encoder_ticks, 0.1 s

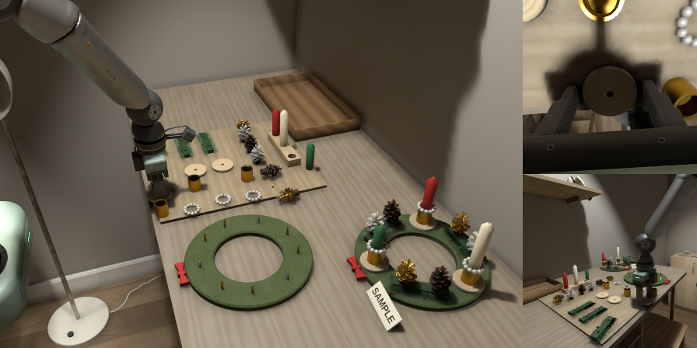R joints -9 26 13 122 -10 33 30, 436 146 909, 0 0 -100, 0 -100 0, 68. Torso joints 539. Camera 387 -767 1572, 26 78 -57, 94 -33 -1
1942,2344,2194,3438,1930,2422,2384,68,539

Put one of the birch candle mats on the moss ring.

1942,2344,2194,3438,1930,2422,2384,50,539
